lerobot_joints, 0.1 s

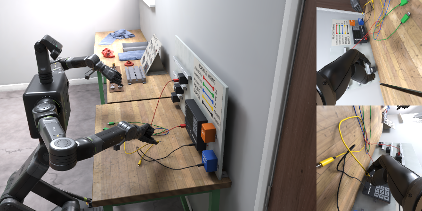R joints 93 74 -99 115 95 -25 -71, 501 -242 102, 74 0 -68, 0 100 0, 0, tips 10 36 124, 16 57 126, 6 45 62, -10 43 56, -22 42 51. L joints 105 102 -88 140 86 -47 -43, 373 328 194, 66 24 -71, -35 94 0, 19, tips 15 -23 125, 15 -70 126, 7 -44 74, -10 -40 66, -22 -39 59. Torso joints 291. Base. Camera 341 -1459 908, 14 89 -44, 99 -17 -3
{"right_j1.pos": 92.6, "right_j2.pos": 73.9, "right_j3.pos": -98.9, "right_j4.pos": 115.4, "right_j5.pos": 94.7, "right_j6.pos": -25.2, "right_j7.pos": -70.9, "right_grip.pos": 0, "right_thumb_x.pos": 10.3, "right_thumb_y.pos": 35.8, "right_thumb_z.pos": 124.3, "right_index_x.pos": 15.8, "right_index_y.pos": 57.4, "right_index_z.pos": 125.7, "right_middle_x.pos": 6.4, "right_middle_y.pos": 45.0, "right_middle_z.pos": 62.3, "right_ring_x.pos": -10.4, "right_ring_y.pos": 43.0, "right_ring_z.pos": 55.8, "right_little_x.pos": -21.9, "right_little_y.pos": 41.6, "right_little_z.pos": 51.0, "left_j1.pos": 105.0, "left_j2.pos": 102.3, "left_j3.pos": -87.8, "left_j4.pos": 139.5, "left_j5.pos": 86.4, "left_j6.pos": -47.1, "left_j7.pos": -43.4, "left_grip.pos": 20, "left_thumb_x.pos": 14.6, "left_thumb_y.pos": -23.1, "left_thumb_z.pos": 124.5, "left_index_x.pos": 14.6, "left_index_y.pos": -70.5, "left_index_z.pos": 126.0, "left_middle_x.pos": 6.6, "left_middle_y.pos": -43.5, "left_middle_z.pos": 74.1, "left_ring_x.pos": -9.7, "left_ring_y.pos": -40.1, "left_ring_z.pos": 65.8, "left_little_x.pos": -21.6, "left_little_y.pos": -38.9, "left_little_z.pos": 59.3, "t1.pos": 290.9, "forward.pos": 0.0, "left.pos": 0.0, "turn_left.pos": 0.0}

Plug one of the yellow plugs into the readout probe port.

{"right_j1.pos": 92.6, "right_j2.pos": 74.2, "right_j3.pos": -98.8, "right_j4.pos": 115.5, "right_j5.pos": 95.0, "right_j6.pos": -25.1, "right_j7.pos": -71.3, "right_grip.pos": 0, "right_thumb_x.pos": 14.1, "right_thumb_y.pos": 48.8, "right_thumb_z.pos": 120.3, "right_index_x.pos": 17.7, "right_index_y.pos": 44.9, "right_index_z.pos": 121.2, "right_middle_x.pos": 6.3, "right_middle_y.pos": 44.8, "right_middle_z.pos": 62.9, "right_ring_x.pos": -10.6, "right_ring_y.pos": 43.3, "right_ring_z.pos": 55.5, "right_little_x.pos": -21.5, "right_little_y.pos": 41.6, "right_little_z.pos": 51.0, "left_j1.pos": 105.1, "left_j2.pos": 102.3, "left_j3.pos": -87.6, "left_j4.pos": 139.8, "left_j5.pos": 86.2, "left_j6.pos": -47.3, "left_j7.pos": -43.0, "left_grip.pos": 20, "left_thumb_x.pos": 14.8, "left_thumb_y.pos": -23.5, "left_thumb_z.pos": 124.5, "left_index_x.pos": 14.4, "left_index_y.pos": -70.1, "left_index_z.pos": 125.9, "left_middle_x.pos": 6.6, "left_middle_y.pos": -43.5, "left_middle_z.pos": 74.2, "left_ring_x.pos": -9.8, "left_ring_y.pos": -40.0, "left_ring_z.pos": 66.1, "left_little_x.pos": -21.5, "left_little_y.pos": -38.9, "left_little_z.pos": 59.3, "t1.pos": 290.9, "forward.pos": 30.7, "left.pos": 27.7, "turn_left.pos": 0.0}
